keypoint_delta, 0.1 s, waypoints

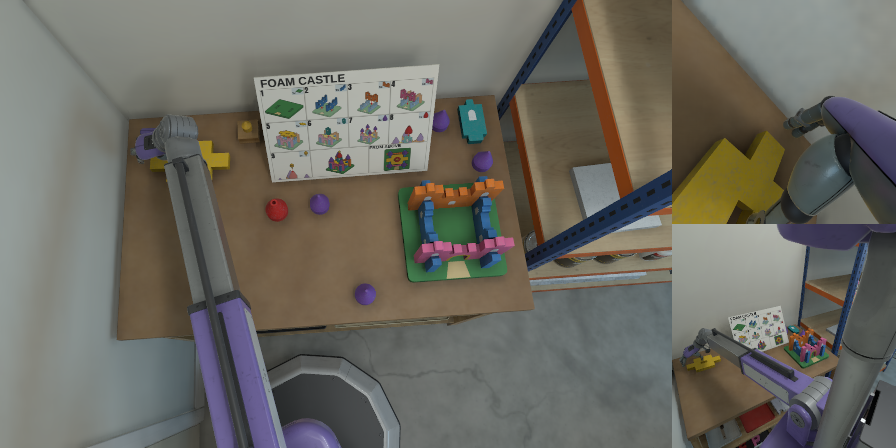R -463 1135 515, 0 97 23, -100 0 -3, 93, tips 15 -8 122, 24 102 119, 6 104 123, -8 31 78, -18 32 71. Base. Camera 2004, 0 96 28, 100 0 0

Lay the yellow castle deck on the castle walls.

R500518500500500498500499500t500500500i500500500m500500500r500500500l500500500 B501500500
